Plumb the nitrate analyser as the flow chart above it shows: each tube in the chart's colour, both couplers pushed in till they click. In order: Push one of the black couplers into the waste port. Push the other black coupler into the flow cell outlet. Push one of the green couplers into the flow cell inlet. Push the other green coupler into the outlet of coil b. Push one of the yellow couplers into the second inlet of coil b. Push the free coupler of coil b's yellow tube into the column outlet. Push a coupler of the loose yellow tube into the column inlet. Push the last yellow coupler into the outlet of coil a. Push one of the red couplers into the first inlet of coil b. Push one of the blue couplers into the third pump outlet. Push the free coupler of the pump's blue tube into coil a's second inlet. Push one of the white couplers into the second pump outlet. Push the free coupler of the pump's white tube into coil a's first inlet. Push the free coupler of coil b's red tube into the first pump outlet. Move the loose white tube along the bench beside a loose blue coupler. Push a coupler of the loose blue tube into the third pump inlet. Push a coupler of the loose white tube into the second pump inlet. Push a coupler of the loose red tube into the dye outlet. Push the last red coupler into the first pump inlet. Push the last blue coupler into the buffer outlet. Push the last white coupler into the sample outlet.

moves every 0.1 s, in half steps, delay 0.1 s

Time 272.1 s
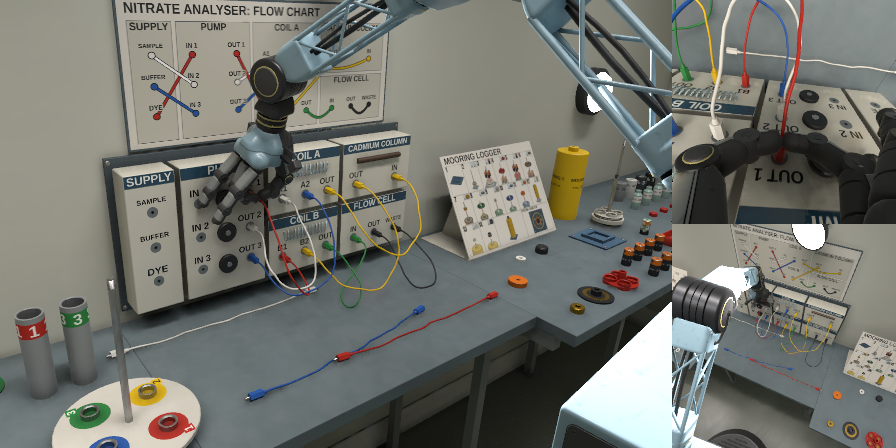C522 R458599529480595523424500435000t500486658i530611667m500508660r470611668e556482451

Rt500493500i500513490m500511500r500511491
Rt500493500m500512500r500509492
Rm500507501
Rt500498500i500501499
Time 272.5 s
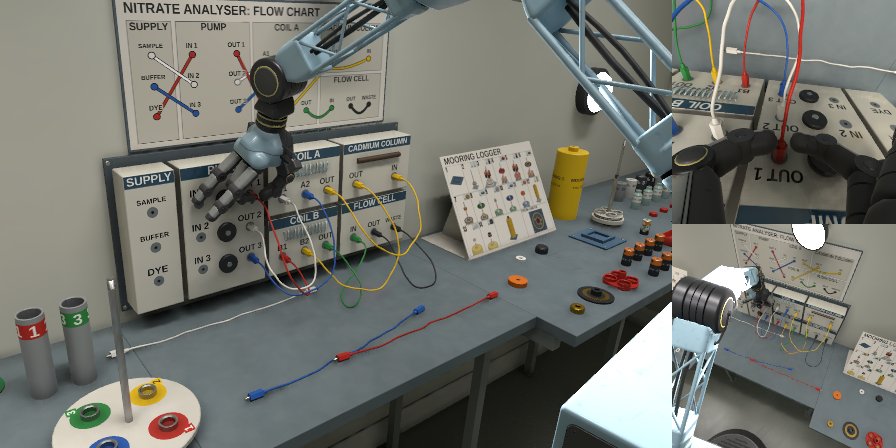C522 R458599529480595524424500435016t500479658i530624657m500519660r470623658e556482451

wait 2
Rm500499500
R501492497
R504478494
R510462480500498500500
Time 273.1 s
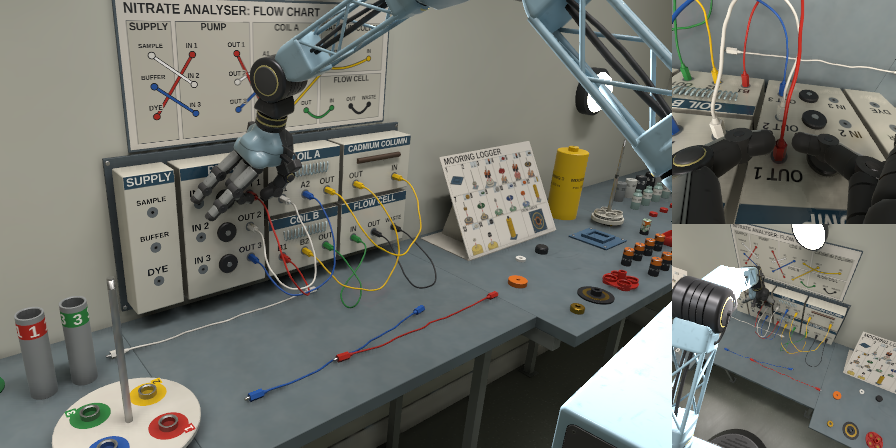C522 R458598528480595524424500435016t500479658i530625657m500518660r470624657e557481451

R519452460499496503500
R502464442500494504500
R464494433498494505500
R430528431496492506500
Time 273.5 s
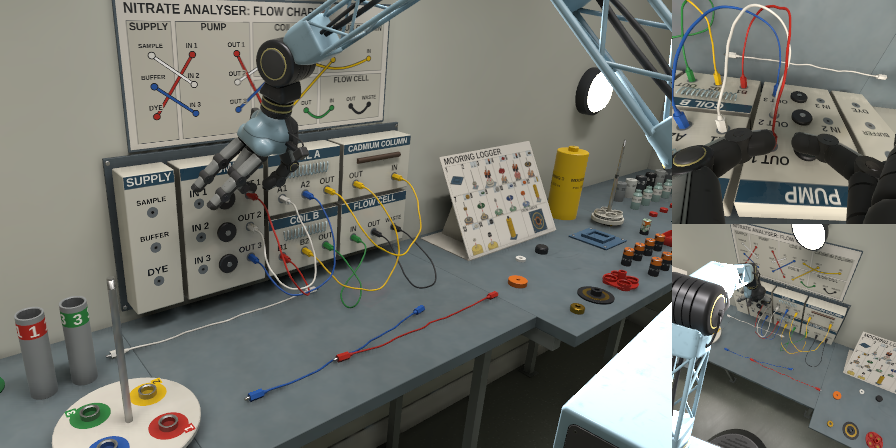C522 R458591518476595523427498432016t500479658i530625657m500518660r470624657e560474445

R420550436496492506500
R427560443497492508500
R432572448498490510500
R437582454498490510500
